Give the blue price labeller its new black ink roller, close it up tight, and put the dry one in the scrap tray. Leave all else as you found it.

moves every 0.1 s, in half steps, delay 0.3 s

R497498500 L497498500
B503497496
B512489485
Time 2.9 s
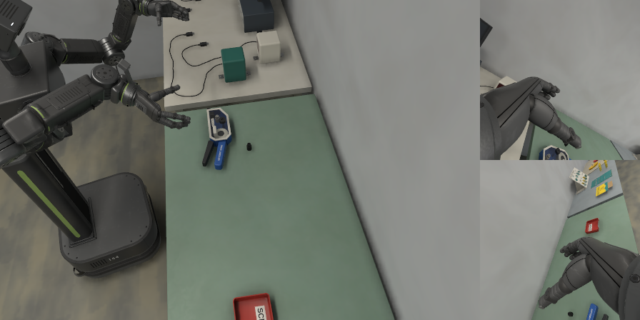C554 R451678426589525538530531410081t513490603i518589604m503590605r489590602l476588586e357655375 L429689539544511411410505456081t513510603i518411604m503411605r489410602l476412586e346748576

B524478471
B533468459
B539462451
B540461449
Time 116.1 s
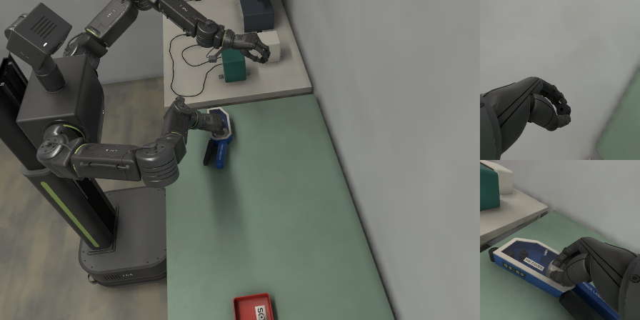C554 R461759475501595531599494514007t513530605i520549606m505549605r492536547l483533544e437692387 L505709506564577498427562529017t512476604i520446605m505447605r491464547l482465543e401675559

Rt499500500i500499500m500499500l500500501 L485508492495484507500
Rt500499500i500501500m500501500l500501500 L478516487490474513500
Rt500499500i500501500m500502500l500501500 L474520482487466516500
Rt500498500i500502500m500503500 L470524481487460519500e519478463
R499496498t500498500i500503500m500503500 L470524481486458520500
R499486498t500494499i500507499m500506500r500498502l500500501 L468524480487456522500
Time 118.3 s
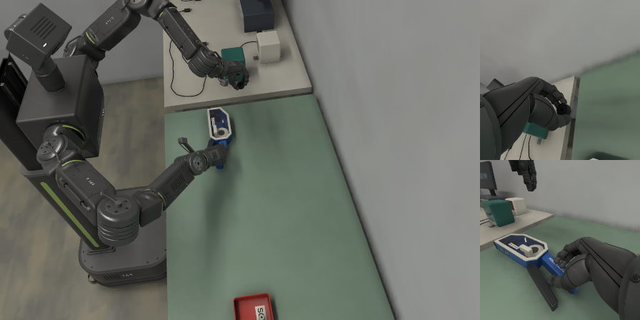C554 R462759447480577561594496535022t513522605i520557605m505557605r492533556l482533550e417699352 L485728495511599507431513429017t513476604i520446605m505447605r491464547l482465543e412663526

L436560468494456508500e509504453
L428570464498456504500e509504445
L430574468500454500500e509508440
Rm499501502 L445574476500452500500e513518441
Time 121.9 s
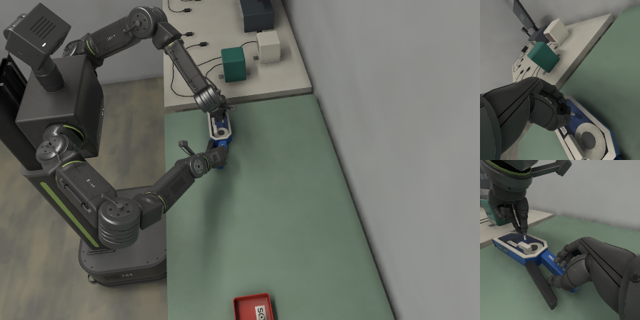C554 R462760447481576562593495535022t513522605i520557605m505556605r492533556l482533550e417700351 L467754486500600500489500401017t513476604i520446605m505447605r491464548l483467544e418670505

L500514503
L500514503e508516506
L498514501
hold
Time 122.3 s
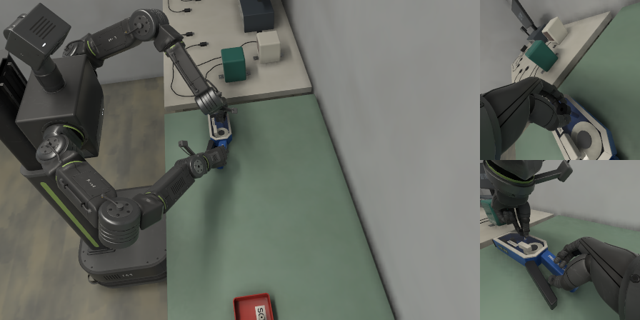C554 R462760447481576562593495535022t513522605i520557605m505557605r492533556l482533550e417700351 L468756485500600500489500401017t513476604i520446605m505447605r491464548l483467544e419671505

hold
hold
R497510503
hold
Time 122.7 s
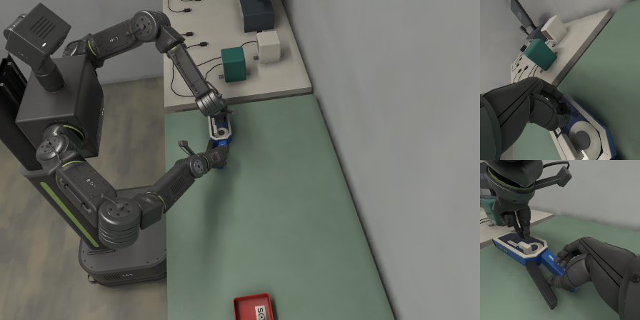C554 R462760447481576562593495535022t513522605i520557605m505556605r492533556l482533550e417700351 L468758486500600500489500401017t513476604i520446605m505446605r491464548l483467544e419673506

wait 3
Rm499504503
hold
hold
Rm499505503 L498502501500524500500t500495499i499502500m500503499r501502507l500500505e501502526
L498502501500552500500t501490498i499505499m500505498r500502506l500499504e502502548
L501500502500588500500t501485496i499508498m499508497r500500501l500499500
L501502502498614501500r500500498
Rm498505502 L498502501498632501500r500500498e485496612
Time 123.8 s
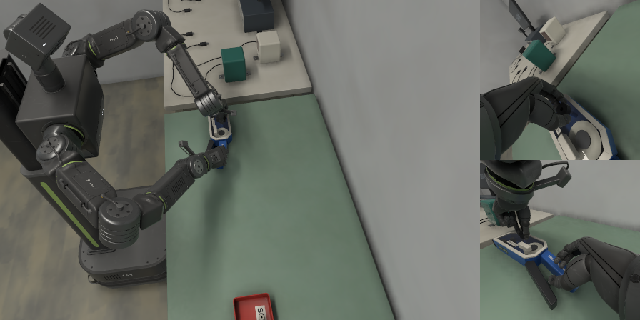C554 R462760447481576562593495535022t513522605i520557605m505556605r492533556l482533550e417700351 L468758486500600500479500402018t513476604i520445606m505446605r492466553l482467548e420673509

L497502500498640501500i498506498r500500498l500500498e482514636
L497502500498644501500e479540654
L497502500499644498500e469552655
L497502500499644498500i499507498r500499498l500499499
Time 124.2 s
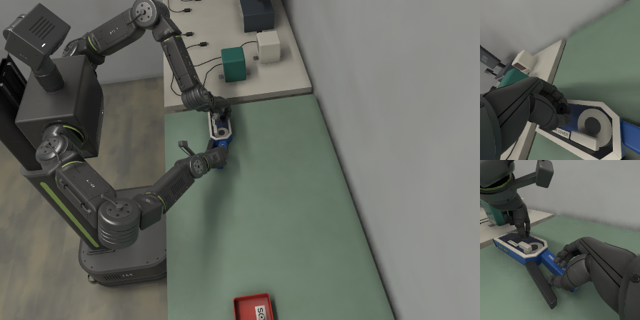C554 R462760447481576562593495535023t513522605i520557605m505557605r492533556l482533550e417700351 L468758486499600500424499436016t513476604i521446605m504447605r492466550l482467545e417671524

L498502501499642498500e459552619
Rm499505503 L498502501499636498500e462552598
L498502501497628500500e472546572
L498502501497620500500
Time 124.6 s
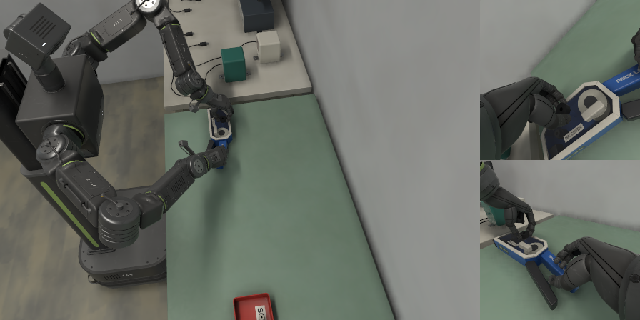C554 R462760448481576562593495535022t513522605i520557605m505556605r492533556l482533550e417700351 L468758485498600501400498509017t513475604i520446605m504447605r492465548l482466544e412678546

L500502500496614498500e491582545
L503502500496612498500e502610533
L501502502496620498500
R498510501500500503500m500506503 L501502502496632501500
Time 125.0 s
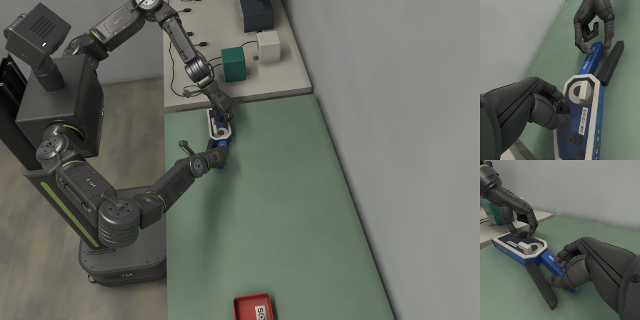C554 R462760447481576562593495535022t513522605i520557605m505556605r492533556l482533550e417700351 L467758486499600503428497569017t513475604i520446605m504446605r492465548l482466544e409686556

L500502500494640502500t499485495m501506498r500499499l500499499
L499502498494644502500e554550422
L496502498494628502500e554518412
L496500498494606502500e547486410
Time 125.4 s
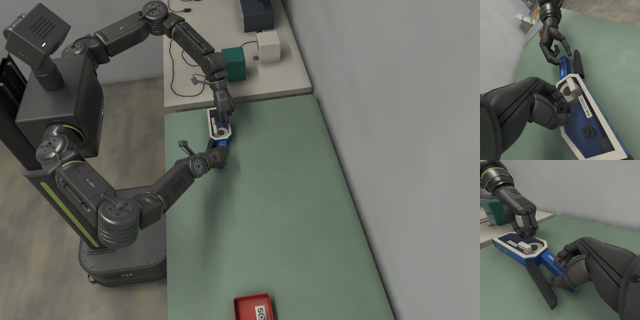C554 R462760447481576562593495535022t513522605i520557605m506557605r492533556l482533550e417700351 L468758486501600503488497599016t514475604i520446605m504447605r492464547l482465543e412703555

R497510503m499506503 L499500498497570503500
L499500498498540501500
Rm498506503
hold
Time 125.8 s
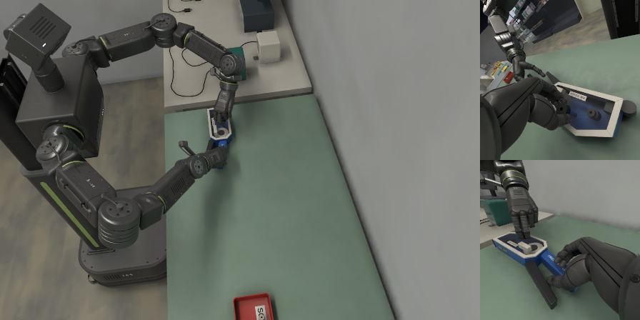C554 R462760447481576562593495535022t513522605i520557605m506556605r492533556l482533550e417700351 L468758486501600500547499588017t513476604i520446605m505447605r492464547l481465543e419703543

hold
hold
L497500500500498500500t499488496i499506498m500505498
Rm499506503 L497500500500496500500t500495499i499502499m500502499
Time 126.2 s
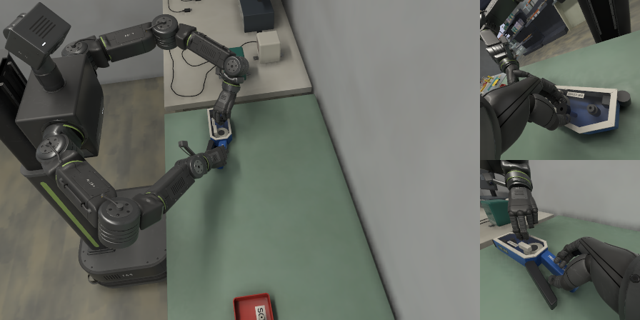C554 R462760447481576562593495535022t513522605i520557605m505556605r492533556l482533550e417700351 L468758486501600500554499584017t513476604i520446605m505447605r492464547l481465543e420703541

Lt500501500i500499500m500499500
L500500500500492500500i500498500
L500500500500472500500t500501500i500498500m500498500
L500502500500448500500t500501500i500497500m500497500e480490541
L498502501500414500500t500504500i500495500m500494500r500500501l500500501
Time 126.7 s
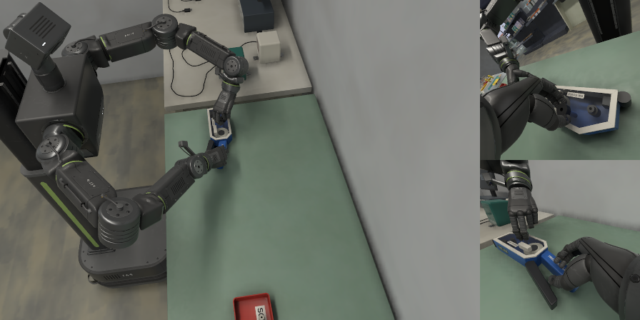C554 R462760447481576562593495535022t513522605i520557605m505556605r492533556l482533550e417700351 L468758486501600500552499585020t513478605i521445605m505446605r492464547l481465543e420703542

L498500501500388500500t500507500i500493500m500492500r500501504l500501503e455458573
L498498501498370501500r500501503l501503503
Rm498507503 L498498501497364500500t500503500r500502505l500501503e457410542
L497498500496376498500i499499500r500500503l500500501
